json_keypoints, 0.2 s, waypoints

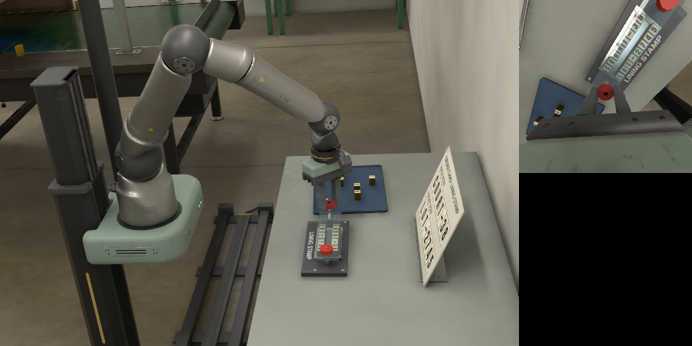R 496 -12 81, 1 0 -100, -80 -60 0, 28. Base. Camera 596 -1552 977, -15 87 -46, 99 12 -9
{"arm": {"points": [494.9, -12.0, 201.5, 514.9, 2.7, 81.6, 476.2, -26.5, 81.4]}, "base": [0.0, 0.0, 0.000]}

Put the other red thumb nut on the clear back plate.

{"arm": {"points": [495.4, -12.2, 197.1, 504.0, -6.1, 77.2, 487.9, -18.3, 77.1]}, "base": [0.0, 0.2, 0.000]}
